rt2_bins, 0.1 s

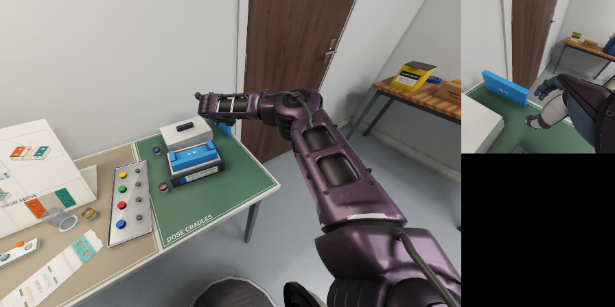R 690 -139 139, 44 15 -89, 32 -95 0, 41, tips 13 13 105, 20 66 105, 5 66 105, -8 34 56, -18 33 50. Base. Camera 129 -23 550, 66 -18 -73, -26 -96 0

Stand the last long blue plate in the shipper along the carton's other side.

0 129 128 127 128 128 128 126 128 128 128 128 128 128 128 128 128 128 128 128 128 128 128 128 128 128
